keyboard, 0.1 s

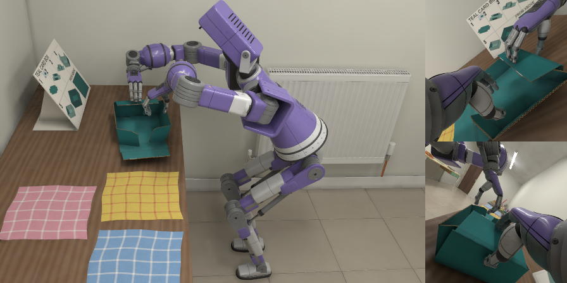R -280 954 1815, 8 87 -48, 14 -49 -86, 77, tips 15 1 124, 21 93 126, 4 92 126, -12 94 122. L -183 934 1688, 0 100 0, 100 0 9, 47, tips 15 -16 124, 22 -78 125, 4 -77 125, -13 -78 122. Base. Camera 1051, 3 54 84, 100 -6 0

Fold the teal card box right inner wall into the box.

R> x1 L> d10 f3 w5
